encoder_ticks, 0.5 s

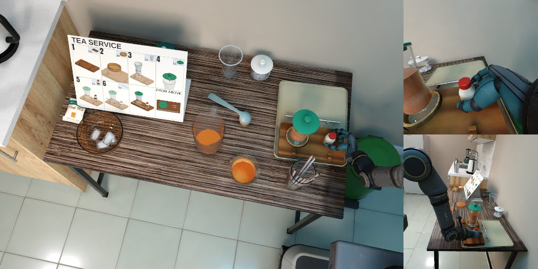R joints -13 58 1 108 -17 -49 71, 552 201 56, 27 77 -57, 94 -33 0, 31, tips 13 9 104, 13 69 105, 6 36 61. Torso joints 563. Base. Camera -28 551 1363, 36 8 -93, 20 -98 -1
1906,2703,2065,3277,1859,1495,2851,31,13,9,104,13,69,105,6,36,61,563,0,0,2048

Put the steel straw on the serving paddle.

1962,2634,2055,3332,1756,1506,2901,18,13,19,104,13,59,105,6,36,62,563,0,0,2048
